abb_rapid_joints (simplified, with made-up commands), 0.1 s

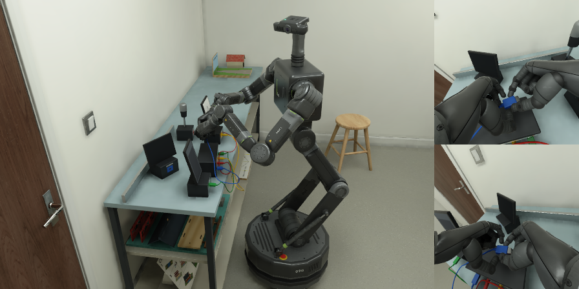R joints 30 41 -43 117 39 -50 83, 462 -62 179, 5 78 -62, 99 -14 -9, 7, tips 14 32 124, 15 62 125, 7 45 63, -10 43 55, -22 42 51. L joints 41 14 -50 106 25 -82 63, 464 -44 161, -6 -37 -93, -100 7 3, 19, tips 17 -23 106, 17 -70 108, 6 -43 74, -10 -40 66, -21 -39 59. Torso joints 365. Base. Camera 592 1742 1078, -9 -88 -47, -99 13 -5
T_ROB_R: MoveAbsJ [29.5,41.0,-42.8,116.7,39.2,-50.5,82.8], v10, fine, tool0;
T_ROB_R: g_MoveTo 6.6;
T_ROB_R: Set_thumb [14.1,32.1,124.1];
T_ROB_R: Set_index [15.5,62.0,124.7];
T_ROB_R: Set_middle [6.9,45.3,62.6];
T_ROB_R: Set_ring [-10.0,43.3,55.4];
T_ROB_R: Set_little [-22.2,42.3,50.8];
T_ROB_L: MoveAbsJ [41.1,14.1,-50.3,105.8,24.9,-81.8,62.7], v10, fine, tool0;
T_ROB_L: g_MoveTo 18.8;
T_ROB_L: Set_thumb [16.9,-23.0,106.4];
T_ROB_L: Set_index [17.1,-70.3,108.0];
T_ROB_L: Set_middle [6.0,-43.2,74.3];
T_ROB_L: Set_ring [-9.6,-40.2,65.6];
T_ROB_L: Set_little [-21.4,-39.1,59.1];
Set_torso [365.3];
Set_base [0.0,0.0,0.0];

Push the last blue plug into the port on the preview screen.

T_ROB_R: g_MoveTo 0.0;
T_ROB_R: Set_thumb [15.3,44.5,119.9];
T_ROB_R: Set_index [17.4,50.7,121.6];
T_ROB_R: Set_middle [6.8,45.3,62.8];
T_ROB_R: Set_ring [-10.1,43.6,55.3];
T_ROB_R: Set_little [-21.6,42.4,50.4];
T_ROB_L: g_MoveTo 11.3;
T_ROB_L: Set_thumb [16.9,-27.9,106.4];
T_ROB_L: Set_index [17.1,-65.4,108.0];
T_ROB_L: Set_middle [5.6,-43.5,74.9];
T_ROB_L: Set_ring [-9.7,-40.2,65.0];
T_ROB_L: Set_little [-21.2,-39.1,59.1];
